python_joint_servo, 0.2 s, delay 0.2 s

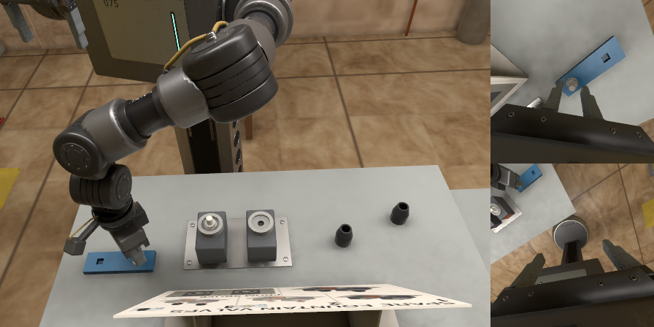R joints 154 19 -98 126 -56 55 -149, 300 -91 1219, 0 0 -100, 0 -100 0, 110. L joints 107 11 -120 97 -62 14 139, 525 106 906, 0 0 -100, -59 -81 0, 34. Torso joints 707. Base. Camera 840 451 1581, -65 -22 -73, -27 96 -4
right.servo_j([2.687, 0.323, -1.712, 2.197, -0.979, 0.958, -2.605])
right.gripper.move(0.110)
left.servo_j([1.870, 0.188, -2.089, 1.691, -1.082, 0.241, 2.429])
left.gripper.move(0.034)
torso.move(0.707)
base.move(0.000, 0.000, 0.000)

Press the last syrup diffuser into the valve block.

left.servo_j([1.845, 0.187, -2.095, 1.687, -1.074, 0.216, 2.426])
left.gripper.move(0.025)
